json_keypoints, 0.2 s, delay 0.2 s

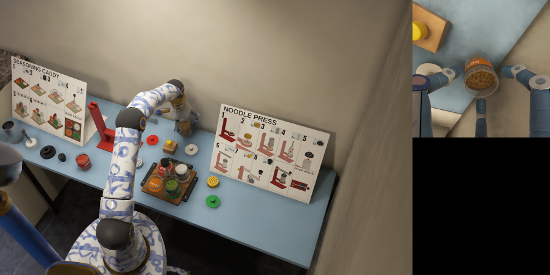R 682 -86 831, 13 -3 -99, 96 -25 14, 68, tips 0 -42 146, 36 21 146, -36 21 146. Base. Camera -420 -406 2195, 60 12 -79, 14 -99 -5
{"arm": {"points": [665.8, -81.3, 949.5, 639.7, -74.8, 824.7, 723.7, -96.3, 836.7], "thumb": [0.0, -41.9, 146.2], "index": [36.0, 20.6, 146.3], "middle": [-36.3, 20.9, 146.0]}, "base": [0.0, 0.0, 0.000]}

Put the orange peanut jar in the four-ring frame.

{"arm": {"points": [665.7, -80.3, 947.7, 644.9, -75.0, 823.5, 718.7, -93.9, 834.2], "thumb": [0.0, -33.9, 146.1], "index": [29.0, 17.1, 146.3], "middle": [-29.9, 17.4, 146.0]}, "base": [0.1, 0.2, 0.000]}
